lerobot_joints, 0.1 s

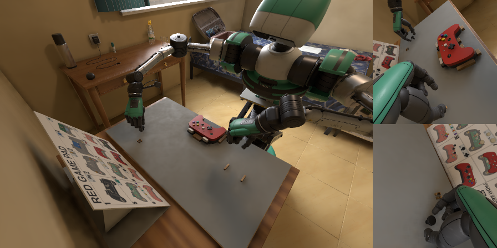R joints 119 62 -113 76 123 -50 -41, 639 -339 38, 0 0 -100, 73 69 0, 17, tips 15 24 124, 15 69 125, 7 43 74, -10 40 66, -22 39 60. L joints 104 50 -78 106 108 -67 -28, 505 73 117, 0 0 -100, -15 99 0, 17, tips 15 -25 124, 16 -70 125, 6 -44 74, -10 -41 66, -21 -40 60. Torso joints 134. Base. Camera 913 213 564, -54 -52 -67, -68 73 -2
{"right_j1.pos": 119.4, "right_j2.pos": 61.5, "right_j3.pos": -113.3, "right_j4.pos": 76.2, "right_j5.pos": 122.8, "right_j6.pos": -50.0, "right_j7.pos": -41.2, "right_grip.pos": 18, "right_thumb_x.pos": 14.5, "right_thumb_y.pos": 24.4, "right_thumb_z.pos": 124.0, "right_index_x.pos": 15.1, "right_index_y.pos": 69.3, "right_index_z.pos": 125.2, "right_middle_x.pos": 6.5, "right_middle_y.pos": 43.4, "right_middle_z.pos": 73.8, "right_ring_x.pos": -10.0, "right_ring_y.pos": 40.5, "right_ring_z.pos": 66.1, "right_little_x.pos": -21.7, "right_little_y.pos": 38.7, "right_little_z.pos": 59.9, "left_j1.pos": 103.6, "left_j2.pos": 50.4, "left_j3.pos": -78.1, "left_j4.pos": 106.0, "left_j5.pos": 107.7, "left_j6.pos": -66.8, "left_j7.pos": -27.5, "left_grip.pos": 18, "left_thumb_x.pos": 15.1, "left_thumb_y.pos": -24.7, "left_thumb_z.pos": 124.2, "left_index_x.pos": 15.5, "left_index_y.pos": -69.6, "left_index_z.pos": 125.2, "left_middle_x.pos": 6.5, "left_middle_y.pos": -43.6, "left_middle_z.pos": 74.2, "left_ring_x.pos": -9.6, "left_ring_y.pos": -40.6, "left_ring_z.pos": 65.9, "left_little_x.pos": -21.2, "left_little_y.pos": -39.6, "left_little_z.pos": 59.6, "t1.pos": 133.6, "forward.pos": 0.0, "left.pos": 0.0, "turn_left.pos": 0.0}

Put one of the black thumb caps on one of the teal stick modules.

{"right_j1.pos": 119.3, "right_j2.pos": 61.5, "right_j3.pos": -113.2, "right_j4.pos": 76.2, "right_j5.pos": 122.8, "right_j6.pos": -50.0, "right_j7.pos": -41.2, "right_grip.pos": 11, "right_thumb_x.pos": 15.5, "right_thumb_y.pos": 28.3, "right_thumb_z.pos": 124.0, "right_index_x.pos": 15.0, "right_index_y.pos": 65.4, "right_index_z.pos": 125.2, "right_middle_x.pos": 6.4, "right_middle_y.pos": 43.1, "right_middle_z.pos": 73.0, "right_ring_x.pos": -10.1, "right_ring_y.pos": 40.5, "right_ring_z.pos": 66.2, "right_little_x.pos": -21.4, "right_little_y.pos": 38.6, "right_little_z.pos": 59.9, "left_j1.pos": 103.6, "left_j2.pos": 50.4, "left_j3.pos": -78.1, "left_j4.pos": 106.0, "left_j5.pos": 107.7, "left_j6.pos": -66.8, "left_j7.pos": -27.5, "left_grip.pos": 18, "left_thumb_x.pos": 15.3, "left_thumb_y.pos": -24.9, "left_thumb_z.pos": 124.1, "left_index_x.pos": 15.4, "left_index_y.pos": -69.7, "left_index_z.pos": 125.1, "left_middle_x.pos": 6.4, "left_middle_y.pos": -43.5, "left_middle_z.pos": 74.2, "left_ring_x.pos": -9.6, "left_ring_y.pos": -40.6, "left_ring_z.pos": 66.0, "left_little_x.pos": -21.0, "left_little_y.pos": -39.6, "left_little_z.pos": 59.7, "t1.pos": 133.6, "forward.pos": 0.0, "left.pos": 0.0, "turn_left.pos": 0.0}
